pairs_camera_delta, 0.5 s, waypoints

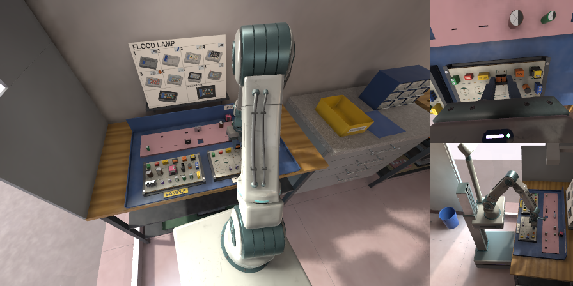R 111 11 831, 0 64 77, 97 -17 14, 25. Base. Head -18 51. Camera 1530, 0 -63 -78

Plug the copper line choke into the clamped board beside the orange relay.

position x=+0 y=+10 z=+13 rotation rx=+0.0 ry=+0.1 rz=+0.0 grip=-25 | base forward=+0 left=+0 turn_left=+0.0 | head pan=+0.2 tilt=+0.0
